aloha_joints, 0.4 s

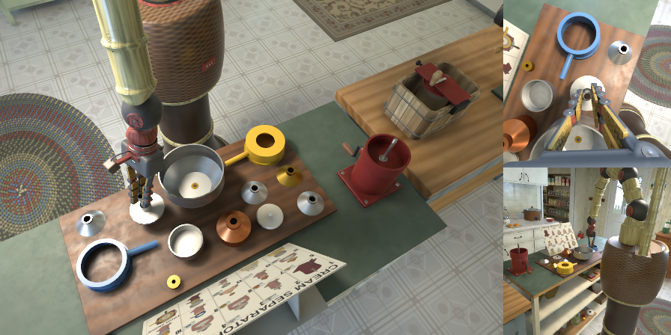R joints 45 34 32 96 -77 13 -61, 394 -453 118, 1 -31 -95, -100 -2 0, 17. Torso joints 463. Base. Camera 847 -585 907, -32 42 -85, 76 64 3
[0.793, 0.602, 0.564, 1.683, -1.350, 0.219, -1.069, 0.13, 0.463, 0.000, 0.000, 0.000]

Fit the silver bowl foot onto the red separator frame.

[0.748, 0.571, 0.225, 1.956, -0.973, 0.265, -1.472, 0.00, 0.463, 0.000, 0.000, 0.000]
